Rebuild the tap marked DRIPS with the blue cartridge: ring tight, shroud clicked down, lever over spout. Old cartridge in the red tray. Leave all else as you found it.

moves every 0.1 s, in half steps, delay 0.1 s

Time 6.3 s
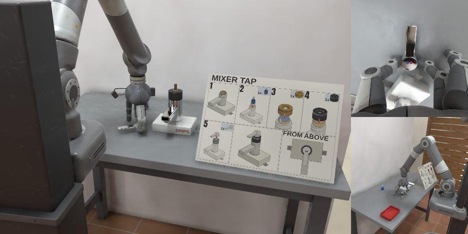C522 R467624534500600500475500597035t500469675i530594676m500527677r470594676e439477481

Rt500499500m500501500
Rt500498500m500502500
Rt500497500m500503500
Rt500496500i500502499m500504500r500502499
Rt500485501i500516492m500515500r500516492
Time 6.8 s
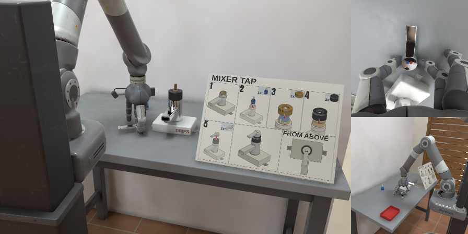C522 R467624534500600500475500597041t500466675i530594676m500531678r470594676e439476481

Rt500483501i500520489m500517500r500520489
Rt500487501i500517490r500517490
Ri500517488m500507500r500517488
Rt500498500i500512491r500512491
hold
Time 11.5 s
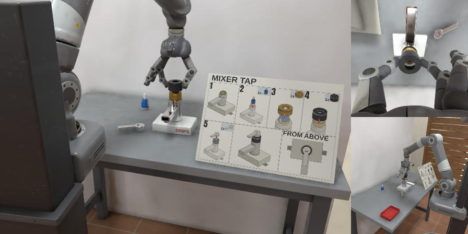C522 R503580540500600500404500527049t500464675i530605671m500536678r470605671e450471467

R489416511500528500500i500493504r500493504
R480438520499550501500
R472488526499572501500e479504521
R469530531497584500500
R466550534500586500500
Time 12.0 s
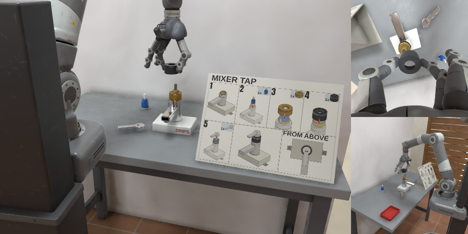C522 R498567544500600500425500566049t500464675i530597676m500536678r470597676e445469465

R468556533500586500500
R466560531500588500500
R466562534501590499500
R465564533501590499500
R465564533501592501500
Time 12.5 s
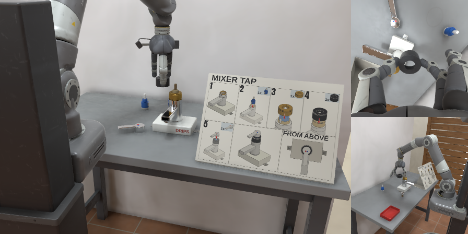C522 R489583554500600500500500600049t500464675i530597676m500536678r470597676e440474476

R464566534501594501500
R464568537501598499500
R461570537501598499500e455542554
R461578537501598499500
R464584534501594499500
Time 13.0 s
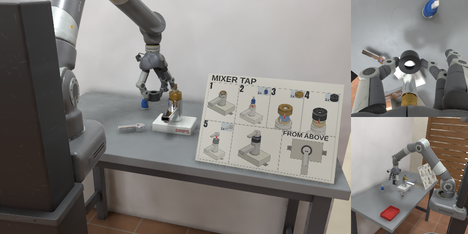C522 R478602563500600499580500561049t500464675i530597676m500536678r470597676e431484491

R478586523503562500500
R490580510501528501500
R499558501
R500536500
R500516497
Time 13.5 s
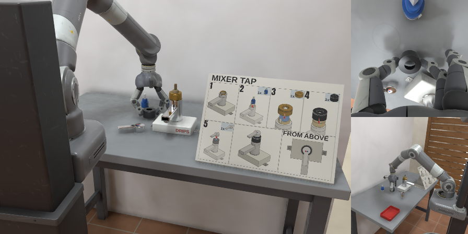C522 R474622568500600499597501525049t500464675i530597676m500536678r470597676e426496503

R501504499501500499500
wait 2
Rt500529490m500455481
Rt500510498m500483497
Rt500499500m500501500
Rt500498500m500502500
Rt500497500m500503500
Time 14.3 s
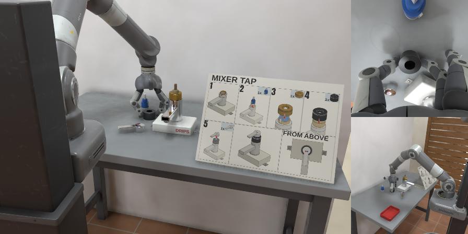C522 R474623568500600500597500525052t500462675i530597676m500538678r470597676e426497503

Rt500496500m500503500
Rt500493500i500513492m500505500r500513492
Ri500517490r500517490
Ri500516490m500503500r500516490
Ri500516489m500501500r500516489
Ri500512491r500512491
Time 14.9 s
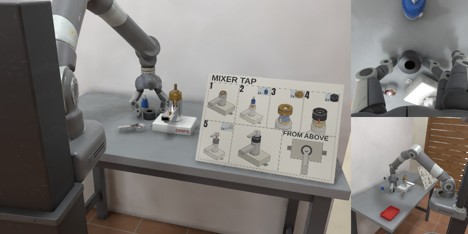C522 R474623568500600500597500525065t500455675i530612667m500543678r470612667e426497503

R500498500t500500501i500509492r500509492
R500494500
R500478500i500503497r500503497
R500462500i500503497r500503497
R500442497i500503497r500503497
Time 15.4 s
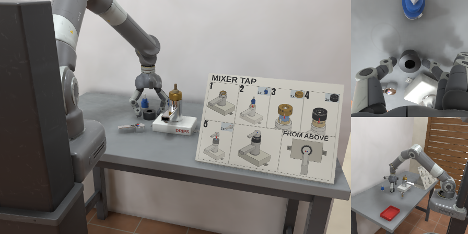C522 R474621568500600500597500525065t500455676i530620661m500543678r470620661e426496502

R500426500i500503497r500503497
R500406500i500503497r500503497
R500388500499502501500i500503497r500503497
R504380496499512501500
R511382489500528500500i500503497r500503497
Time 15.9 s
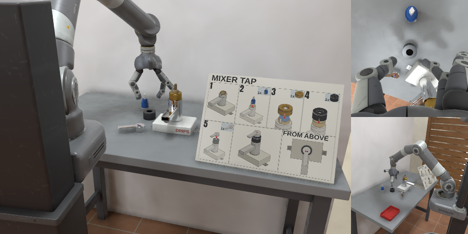C522 R474599568500600500597500525065t500455676i530618663m500543678r470618663e425486494

R522402477500560500500e484476473
R534424466499590501500
R539452463499602501500
R542474460497604500500i500506495r500506495
R542490460497606500500
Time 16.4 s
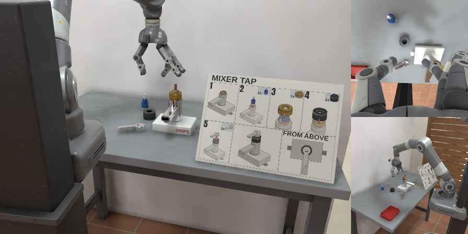C522 R481575561500600501593500463065t500455676i530615665m500543678r470616665e421480486

R541496461500606500500
R539500460500604500500i500505496r500505496
R539502460499604501500i500505496r500505496
R541504461500604500500i500505496r500505496e481532531
R541506461499604499500i500504496r500504496
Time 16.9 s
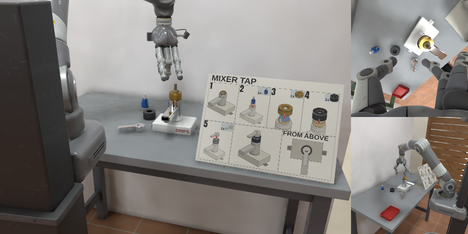C522 R492573550499600500518501402065t500455676i530620661m500543678r470620661e417483490

R539510460499604499500i500503497r500503497
R536520463500598500500
R527550476500566500500
R515574487499534501500
R506568494
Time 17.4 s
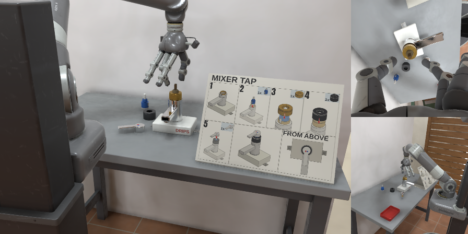C522 R502579540500600501435500424065t500455676i530624657m500543678r470624657e413494500

R500546497499502499500
R499522499
R499510501
hold
hold
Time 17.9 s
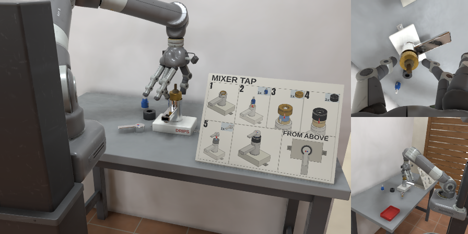C522 R503590540500600500431500428065t500455676i530624657m500543678r470624657e413500504

hold
Rt500504500m500496500
Rt500512500m500488500
Rt500512500
Rt500512500m500488500
Rt500510498i500498502m500486497r500498502
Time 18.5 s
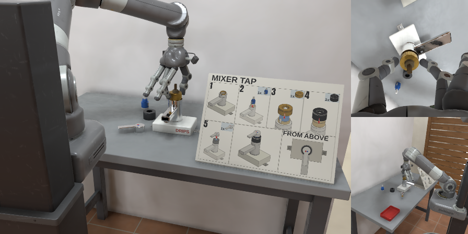C522 R503590540500600500431500428049t500462676i530624657m500535678r470624657e413500504

Rt500523492i500493506m500466487r500493506
Rt500535485m500449474
Rt500536484i500492506m500448472r500492506
Rt500537484i500492506m500447472r500492506
R499498501500492500500i500492506r500492506
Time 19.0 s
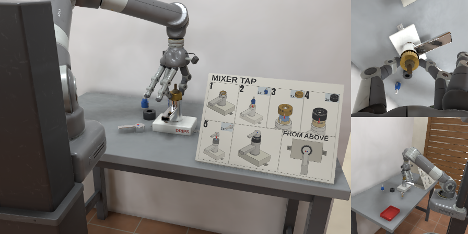C522 R503591540500600500431500428042t500467676i530618663m500532678r470618663e413500504

R497498500500484500500i500492505m500446472r500492505
R497498500503476500500i500492505r500492505
R497498500503470500500i500492505r500492505
R497498500500460500500i500492505r500492505
R499498501500452500500i500492505m500447472r500492505
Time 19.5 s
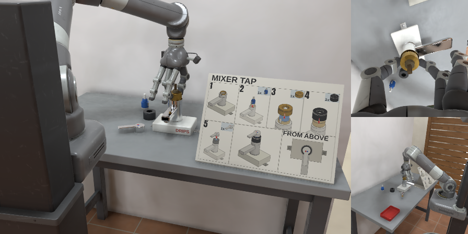C522 R503591540500600500444500417041t500467675i530606671m500532677r470606671e415497502

R500498500500440500500
R499498499500428500500
R499496499501412499500
R499494499503400500500
R500494500500392500500
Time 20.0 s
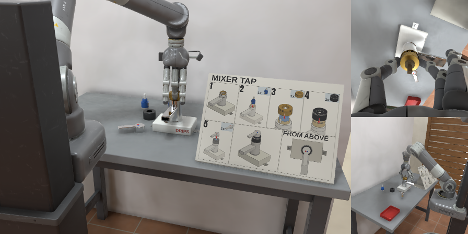C522 R503591540500600500504500400041t500467675i530598675m500532677r470598675e420489496

R500494500500392500500
R500494500501392501500
R500494500501392501500
R500494500501392501500
R500494500501392501500
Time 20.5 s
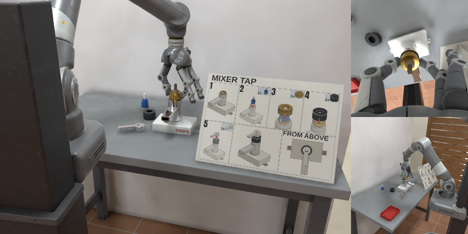C522 R503590540500600499588500452041t500467675i530598676m500532678r470598676e430480487

R500494500501392501500
R500494500500392500500e524486479
R499494501500392500500
R499494501501392501500
R500494500501392501500
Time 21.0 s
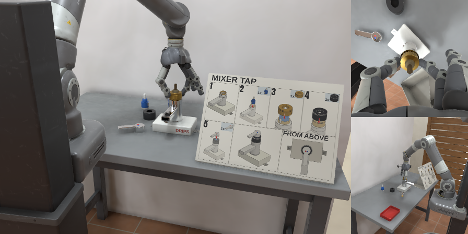C522 R503590540501600499586500551041t500467675i530598676m500532678r470598676e438476480

R499494501500392500500
R499494501499392501500
R499494501499392501500
R499494501500392500500
R499494501500392500500
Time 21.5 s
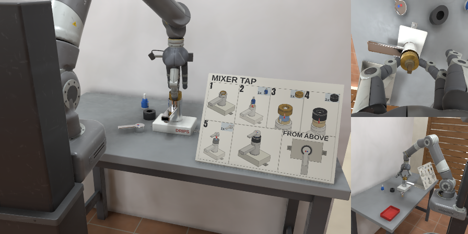C522 R503590540500600500500500600041t500467675i530598676m500532678r470598676e446473474

R499494501499394501500
R499494501499396501500
R499494501500398500500
R499494501500400500500e511498491
R499494501500432500500
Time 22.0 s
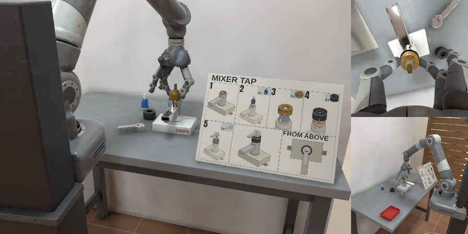C522 R503590540500600500415500553041t500467675i530598676m500532678r470598676e452473470

hold
hold
hold
R497496500500498500500t500522493m500465487
R497496500500496500500t500504499m500493499
